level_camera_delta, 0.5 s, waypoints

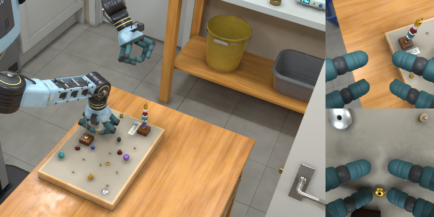R -121 1179 1179, 2 99 10, 97 0 -26, 15, tips 19 -16 109, 19 16 109, -19 15 109, -19 -16 109. L 15 983 1315, 50 71 -50, -71 0 -70, 22, tips 19 19 109, 19 -19 109, -19 -19 109, -19 19 109. Base. Camera 2086, 6 67 74, 100 -8 0

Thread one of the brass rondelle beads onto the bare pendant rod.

R500500500500500500490t500505500i500495500m500495500r500505500 L500500500500500500499t500499500i500500500m500500500r500500500 B500500500
